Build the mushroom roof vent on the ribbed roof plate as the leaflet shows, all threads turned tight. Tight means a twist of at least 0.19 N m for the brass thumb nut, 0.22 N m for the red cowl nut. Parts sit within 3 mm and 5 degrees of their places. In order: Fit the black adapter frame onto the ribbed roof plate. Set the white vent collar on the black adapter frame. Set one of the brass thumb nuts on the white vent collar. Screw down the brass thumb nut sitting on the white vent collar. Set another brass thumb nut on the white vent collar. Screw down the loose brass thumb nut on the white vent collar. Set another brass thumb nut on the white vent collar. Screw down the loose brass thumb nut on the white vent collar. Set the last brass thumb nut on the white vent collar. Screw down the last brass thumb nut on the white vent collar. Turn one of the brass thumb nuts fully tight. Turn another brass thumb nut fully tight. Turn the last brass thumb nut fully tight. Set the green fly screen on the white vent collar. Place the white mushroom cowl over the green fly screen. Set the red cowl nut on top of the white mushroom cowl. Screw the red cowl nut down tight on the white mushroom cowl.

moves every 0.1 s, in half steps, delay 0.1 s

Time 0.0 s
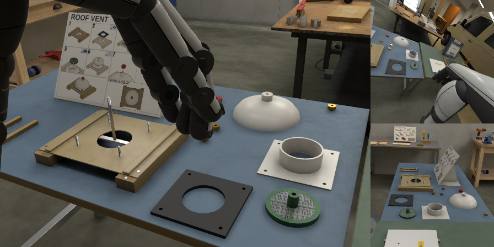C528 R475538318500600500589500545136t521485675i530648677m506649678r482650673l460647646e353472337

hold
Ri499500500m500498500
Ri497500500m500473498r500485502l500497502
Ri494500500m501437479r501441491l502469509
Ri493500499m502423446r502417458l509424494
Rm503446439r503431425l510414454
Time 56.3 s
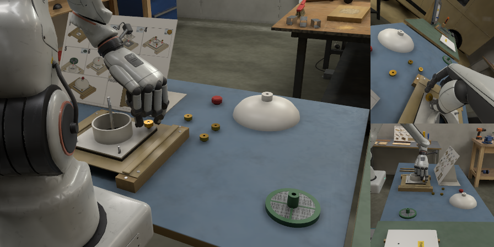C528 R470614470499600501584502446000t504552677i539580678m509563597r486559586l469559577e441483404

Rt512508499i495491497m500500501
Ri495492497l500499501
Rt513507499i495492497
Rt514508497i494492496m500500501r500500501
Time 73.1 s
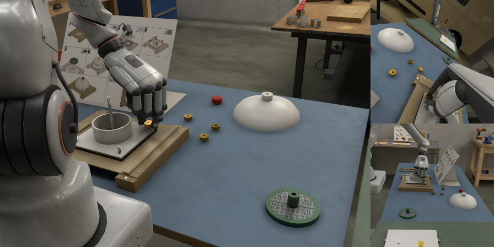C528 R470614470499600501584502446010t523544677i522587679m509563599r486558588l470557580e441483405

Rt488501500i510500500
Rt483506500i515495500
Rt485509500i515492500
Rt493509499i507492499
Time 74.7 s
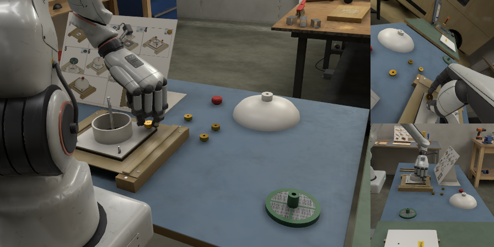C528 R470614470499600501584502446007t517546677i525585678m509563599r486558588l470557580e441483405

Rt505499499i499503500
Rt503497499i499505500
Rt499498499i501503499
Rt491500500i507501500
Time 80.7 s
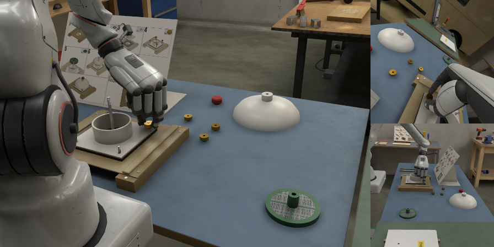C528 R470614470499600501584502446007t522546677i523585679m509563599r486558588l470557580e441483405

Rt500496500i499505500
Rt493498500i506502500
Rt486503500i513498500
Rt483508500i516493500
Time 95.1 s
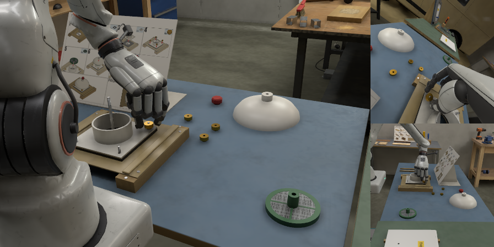C528 R470615471499600501584502446000t505552677i540580678m509563599r486558588l470557580e441483405

Rt512508500i495492498
Rt512507499i495492497
Rt513508498i495492496
Rt513509497i494492496
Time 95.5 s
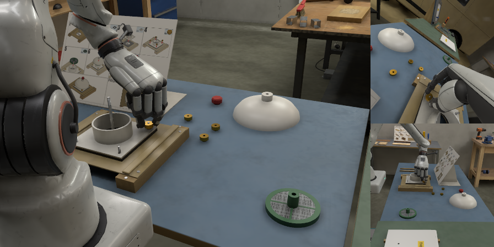C528 R470615471499600501584502446000t508552677i536579678m509563599r486558588l470557580e441483405

Rt513510497i493491496
Rt514511496i493490496
Rt514512496i494489496
Rt513514496i496488496
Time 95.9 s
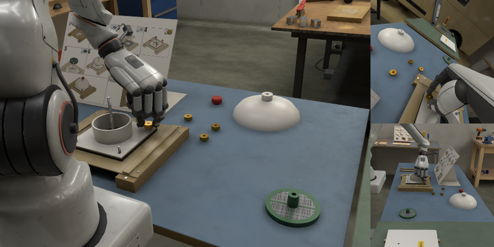C528 R470615471499600501584502446005t513547677i528583679m509563599r486558588l470557580e441483405

Rt511515496
Rt505500500i498502500
Rt503497499i498505499
Rt501496499
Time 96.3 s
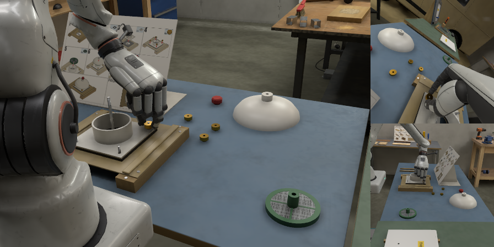C528 R470615470499600501584502446008t521545677i523586679m509563599r486558588l470557580e441483405

Rt495498500i504503500
Rt488502500i512499500
Rt483507500i516494500
Rt485509500i513492500
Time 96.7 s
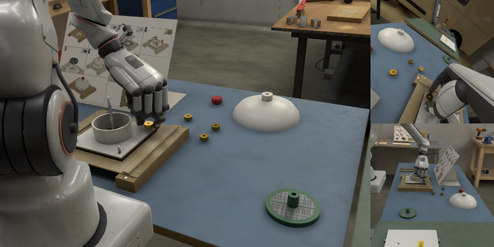C528 R470615471499600501584502446013t517542677i527589678m509563599r486558588l470557580e441483405

Rt495509500i505491500
Rt505511499i497489498
Rt511513498i494487496
Rt512509499i494491497
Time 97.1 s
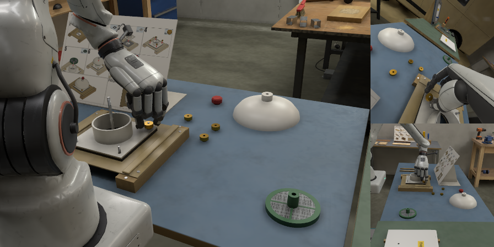C528 R470615471499600501584502446000t505552677i538579678m509563599r486558588l470557580e441483405

Rt512508499
Rt512508498i494491496
Rt513508498i494491496
Rt514509497i493491496
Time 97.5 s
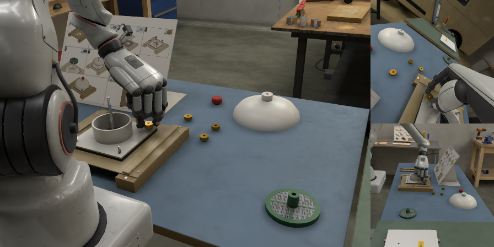C528 R470615471499600501584502446000t507552677i535580678m509563599r486558588l470557580e441483405

Rt516510497i494491496
Rt516510497i494490496
Rt517512497i495489496
R501500498500502500500
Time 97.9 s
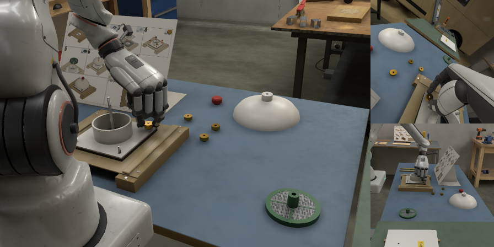C528 R470615471499600501584502446003t510549676i528583678m509563599r486558588l470557580e441483405

Rt512512497
R499500496t511506498i499494498
Rt511498500i498503500
Rt511495500i498506500
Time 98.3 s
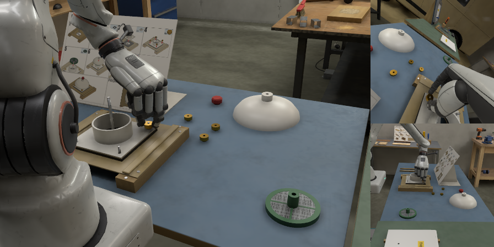C528 R471615471499600501584502446006t513547676i524584678m509563599r486558588l470557580e441483405

Rt507497500
hold
Rt499499500
Ri500501500
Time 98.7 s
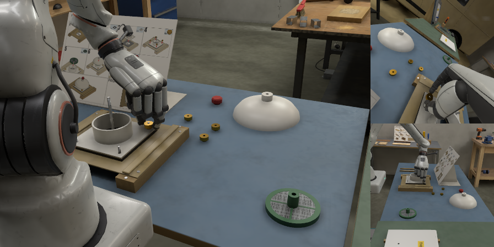C528 R470615471499600501584502445013t523542676i522590678m509563599r486558588l470557580e441483405

Rt499500500m500500501
Rt499500500i499501500m500500503r500500503l500499502
Rr500498504l501498504
R501496498t499499500i499502499m500500503r500499504l501498504
R501476498t500493500i500507499m499500503r500500503l500500502
R501450498t500488500i500512500l500500501
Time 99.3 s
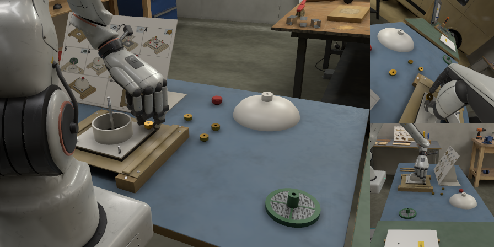C528 R470615471499600501584502445014t522542676i521591678m509563602r486557592l470555583e441483405

R501424498t500488500i500513500m500499502l500500501
R501410496m500499501
R503404497
R502404499
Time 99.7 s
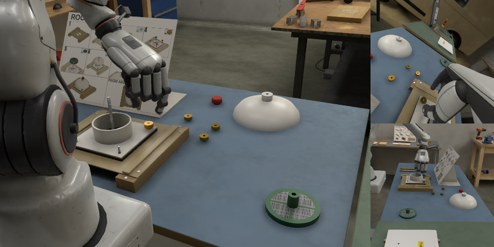C528 R470600471499600502584502445033t522529676i522605678m509562605r486557594l470555585e441479397

R501410498
R501420498
R501436498
R502456499
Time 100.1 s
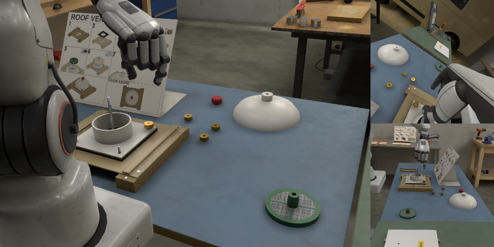C528 R470581470499600502584502445034t522528676i522605678m509562605r486557594l470555585e441476388

R501476498
hold
hold
hold
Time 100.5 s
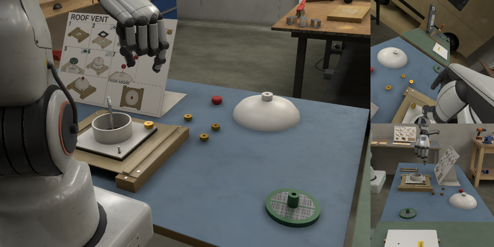C528 R470575470499600501584502445034t522528676i522605678m509562605r486557594l470555585e441475387

hold
R503498497 B494498500
B482492501
B467486501
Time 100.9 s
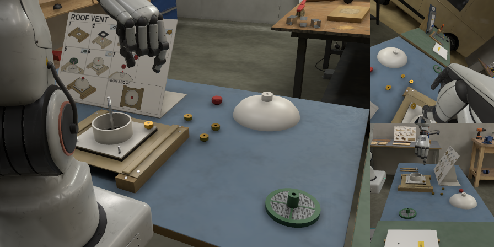C528 R470575470499600501584502445034t522528676i522605678m509562605r486557594l470555585e441475386

B456482501
B450480501
B450479502
B454481502
